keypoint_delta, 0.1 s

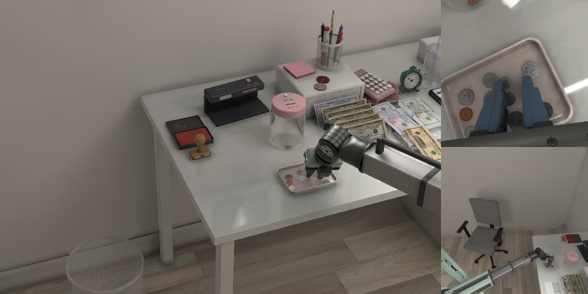R 281 1329 1605, -12 86 49, 99 7 11, 22. Camera 1353, 1 61 79, 100 -1 0

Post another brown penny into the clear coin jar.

R505502497495500499504500500
